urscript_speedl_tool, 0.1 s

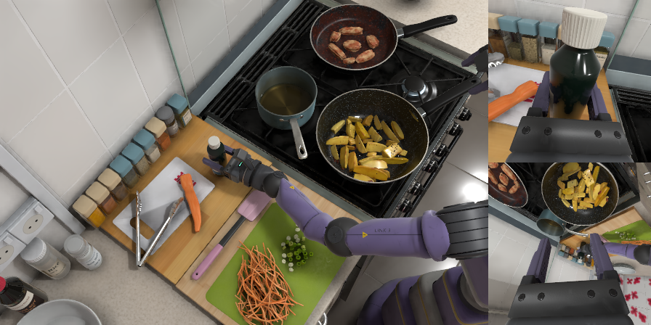R 402 840 627, -36 91 21, 13 27 -95, 51. L -159 1070 596, -86 0 50, 50 1 86, 40. Camera 1173, -7 88 47, 100 8 0

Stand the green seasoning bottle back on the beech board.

speedl(in_tool([0.000, 0.000, 0.000, 0.00, 0.00, 0.00]), a=5) # right
rq_move(65) # right
speedl(in_tool([-0.004, -0.004, 0.001, 0.00, -0.03, 0.02]), a=5) # left
rq_move(0) # left
